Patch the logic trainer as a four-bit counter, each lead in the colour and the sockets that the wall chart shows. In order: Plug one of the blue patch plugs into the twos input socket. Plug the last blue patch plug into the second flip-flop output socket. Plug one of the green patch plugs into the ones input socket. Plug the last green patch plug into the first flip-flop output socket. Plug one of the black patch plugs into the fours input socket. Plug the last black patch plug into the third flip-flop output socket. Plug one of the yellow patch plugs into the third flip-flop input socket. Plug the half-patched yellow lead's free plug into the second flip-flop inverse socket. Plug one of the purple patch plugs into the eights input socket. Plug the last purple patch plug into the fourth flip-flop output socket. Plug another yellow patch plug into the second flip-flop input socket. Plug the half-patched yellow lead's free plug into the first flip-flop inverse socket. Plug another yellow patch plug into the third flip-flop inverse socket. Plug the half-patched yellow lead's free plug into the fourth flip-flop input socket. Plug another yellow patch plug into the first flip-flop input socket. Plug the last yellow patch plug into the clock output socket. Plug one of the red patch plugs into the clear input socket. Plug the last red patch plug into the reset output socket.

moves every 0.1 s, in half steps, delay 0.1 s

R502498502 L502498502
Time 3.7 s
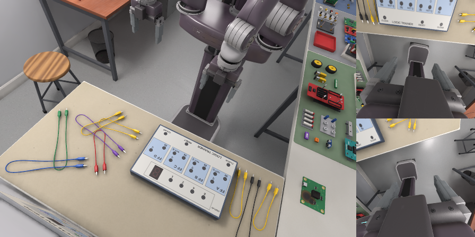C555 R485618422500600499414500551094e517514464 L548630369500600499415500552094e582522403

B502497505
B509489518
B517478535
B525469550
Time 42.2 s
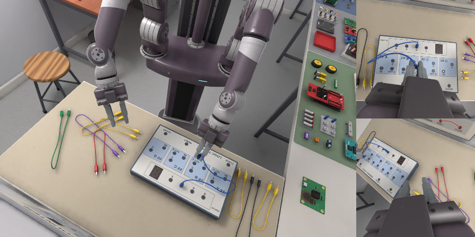C555 R466652346525581446405510470035e476562425 L537662320469581450416500554011e572570398

R392536568534502514500 L494548494
R394534566534500514500 L492540490
R392532566534500514500 L492534488
R390532566534502514500 L494522492
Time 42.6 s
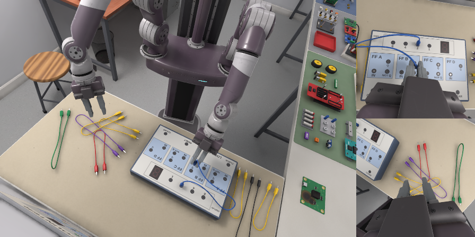C555 R443659359517593467404508473035e466563422 L535674318468581450416500554011e570580395

R392532568534502514500 L498508498
R394532568534502516500
R394530568534502516500
R400528562532502514500
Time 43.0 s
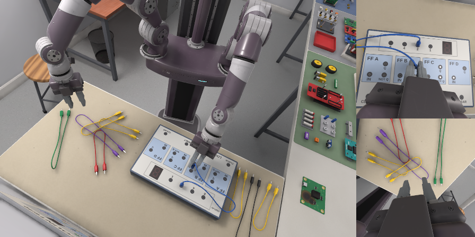C555 R420666373508599491403505475035e455570419 L534677317468581450416500554011e570584394

R412528554528502512500
R424528550526500512500
R444540538520500510500
R468558524512500508500
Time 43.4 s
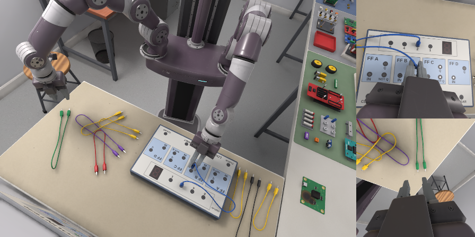C555 R400672385499599512403502477035e445579416 L534677317468581450416500554011e570584394

R486560512
R496546504
R502526502
hold
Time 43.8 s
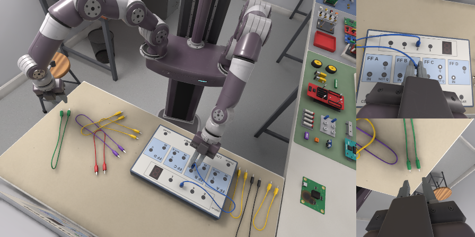C555 R395684388496598517403500477035e440586413 L534677317468581450416500554011e570584394

Re492494492
R502498502
hold
hold
hold
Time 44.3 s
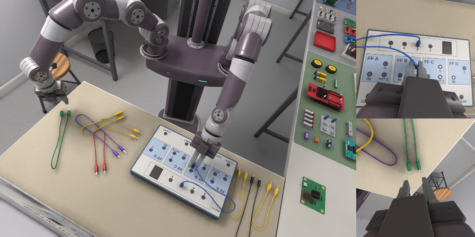C555 R395685388496598517403500477035e440587413 L534677317468581450416500554011e570584394

R504496500
Re494494492
Re492494492
Re492494492
Re492494492
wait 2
L500506496
L498512492
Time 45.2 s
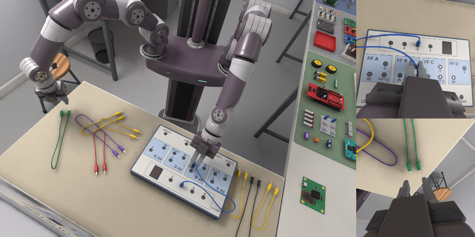C555 R395685388496598517403500477035e440587413 L534677317468581450416500554011e570584394

L498512492
L498508492
L498506492
L498510490
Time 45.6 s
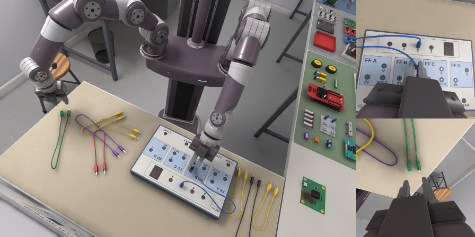C555 R395685388496598517403500477035e440587413 L533679315468581450416500554011e569585392

L498518492
L500526496
L502528498
hold
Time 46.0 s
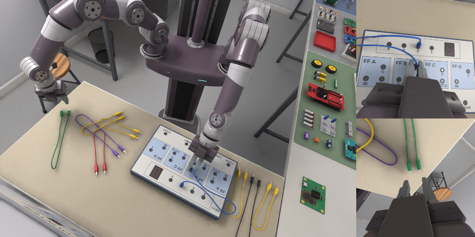C555 R395685388496598517403500477035e440587413 L533681314468580450416500554012e569587391

hold
hold
L502522498
L502524498
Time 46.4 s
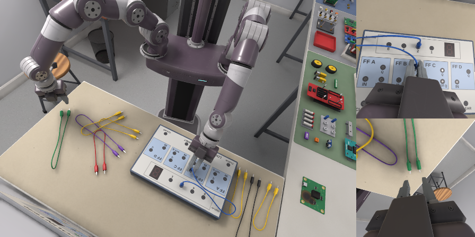C555 R395685388496599517403500477035e440587413 L533681314468580450416500554011e569588391

hold
hold
L502508500
L502494502
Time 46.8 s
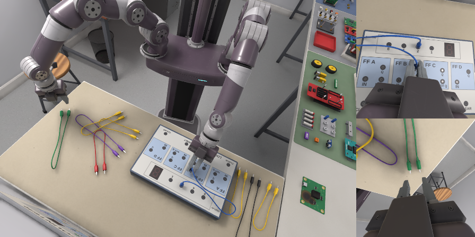C555 R395685388496599517403500477035e440587413 L533681314468580449416500554011e569588391

L502486502
L502480502
L504476506
L506474508
